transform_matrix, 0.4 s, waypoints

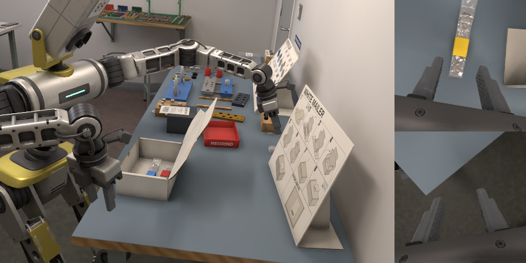R 408 -226 139, 1 18 -98, 100 -3 0, 44. L 572 513 94, 38 14 -91, 36 -93 0, 46. Base. Camera 936 -789 677, -42 80 -43, 87 49 7
right matrix: 0.034 0.999 0.005 0.408 0.984 -0.034 0.178 -0.226 0.178 -0.001 -0.984 0.139; gripper: 0.044
left matrix: 0.854 0.358 0.378 0.572 0.328 -0.934 0.144 0.513 0.404 0.001 -0.915 0.094; gripper: 0.046
base: 0.000 0.000 0.000

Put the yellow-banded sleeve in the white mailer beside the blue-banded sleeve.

right matrix: 0.034 0.999 0.005 0.408 0.983 -0.034 0.178 -0.226 0.178 -0.001 -0.984 0.139
left matrix: 0.850 0.371 0.375 0.608 0.338 -0.929 0.151 0.525 0.405 -0.002 -0.915 0.020
